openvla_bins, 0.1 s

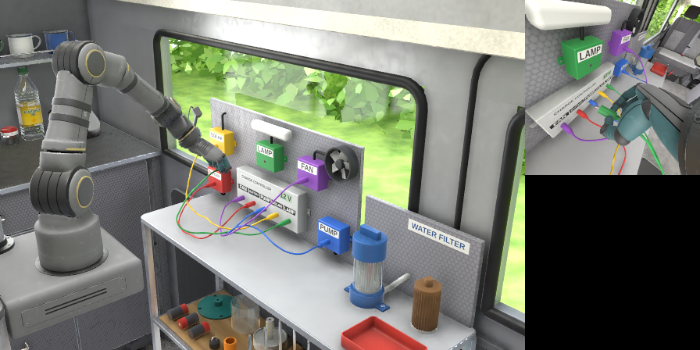R -109 -10 1577, 25 64 72, 75 35 -56, 2, tips 15 28 90, 15 48 91, 6 37 53. Base. Camera 747, -1 -93 -37

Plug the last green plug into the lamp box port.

141 128 125 128 134 132 2 128 128 128 128 128 128 128 128 128 128 128 128
